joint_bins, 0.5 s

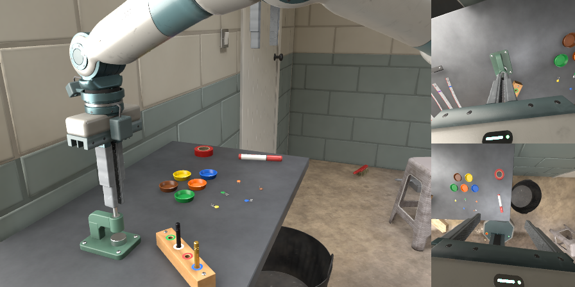R joints 118 13 -91 85 -63 98 -107, 574 4 356, 0 0 -100, 0 -100 0, 128. L joints -55 127 27 75 121 -65 4, 630 579 107, 1 0 -100, 0 -100 0, 7. Torso joints 693. Camera 174 1002 410, 47 -82 -32, -87 -49 -1

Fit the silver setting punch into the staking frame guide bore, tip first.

128 128 128 128 128 128 128 255 123 128 128 128 127 132 128 0 128
